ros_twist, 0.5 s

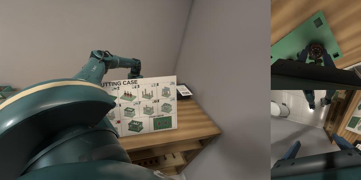R 329 -126 383, 0 0 -100, 0 100 0, 110. L 480 590 42, 2 1 -100, 29 -96 0, 44. Base. Head 53 38. Camera 81 68 540, 47 62 -62, 80 -61 0

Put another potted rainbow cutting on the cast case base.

right_twist: {linear: {x: 0.000, y: 0.000, z: 0.000}, angular: {x: 0.00, y: 0.00, z: 0.00}}
right_gripper: {position: 0.110}
left_twist: {linear: {x: 0.001, y: 0.001, z: -0.002}, angular: {x: 0.00, y: 0.00, z: 0.00}}
left_gripper: {position: 0.060}
cmd_vel: {linear: {x: 0.000, y: 0.000}, angular: {z: 0.000}}
head: {pan: 0.00, tilt: 0.00}
